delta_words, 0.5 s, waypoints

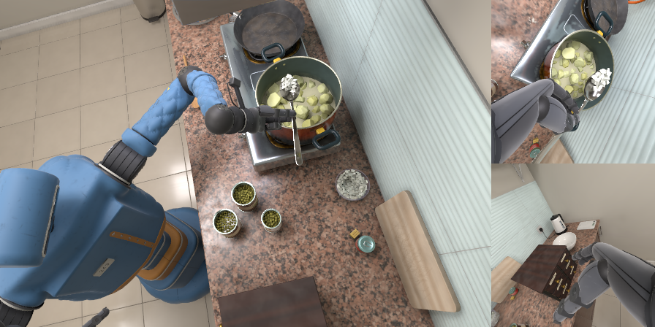R -375 686 -123, 70 60 39, 32 22 -92, 96, tips 17 -13 122, 29 106 124, 6 107 125, -18 107 121. L 27 750 428, 99 15 6, 16 -90 -40, 0, tips 17 -42 122, 24 -56 123, 6 -52 123, -14 -43 56. Camera 1096, -12 93 36, 99 13 0

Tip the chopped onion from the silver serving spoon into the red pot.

R right 0 tipaway 0 L left 2 up 22 away 21 tipnear 31 tipright 1t503472485i499518491m500514491r500500500
